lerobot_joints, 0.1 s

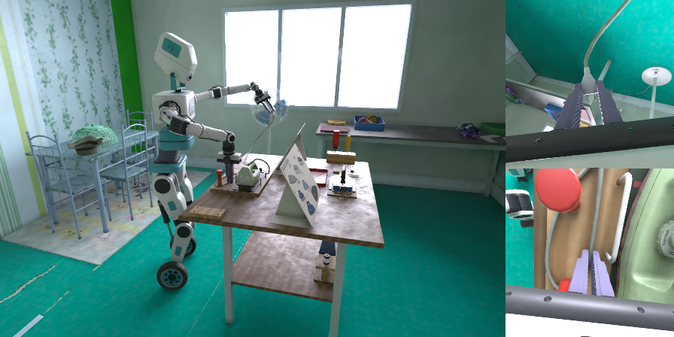R joints 86 71 -108 113 -98 68 -29, 389 -327 37, 1 7 -100, 95 -31 -1, 7. L joints 101 51 -93 48 -106 63 -104, 694 588 299, 56 31 -77, -82 31 -47, 26. Torso joints 387. Base. Camera 480 -2008 679, 2 95 -32, 100 -2 0
{"right_j1.pos": 85.9, "right_j2.pos": 70.8, "right_j3.pos": -107.6, "right_j4.pos": 113.0, "right_j5.pos": -97.5, "right_j6.pos": 67.5, "right_j7.pos": -28.5, "right_grip.pos": 5, "left_j1.pos": 101.0, "left_j2.pos": 51.2, "left_j3.pos": -92.8, "left_j4.pos": 47.6, "left_j5.pos": -106.5, "left_j6.pos": 63.3, "left_j7.pos": -104.1, "left_grip.pos": 20, "t1.pos": 387.2, "forward.pos": 0.0, "left.pos": 0.0, "turn_left.pos": 0.0}

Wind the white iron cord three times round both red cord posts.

{"right_j1.pos": 85.8, "right_j2.pos": 70.6, "right_j3.pos": -107.2, "right_j4.pos": 113.1, "right_j5.pos": -97.4, "right_j6.pos": 66.6, "right_j7.pos": -28.3, "right_grip.pos": 0, "left_j1.pos": 101.0, "left_j2.pos": 51.1, "left_j3.pos": -92.8, "left_j4.pos": 47.3, "left_j5.pos": -106.4, "left_j6.pos": 63.2, "left_j7.pos": -104.3, "left_grip.pos": 13, "t1.pos": 387.3, "forward.pos": 0.1, "left.pos": 0.2, "turn_left.pos": 0.0}
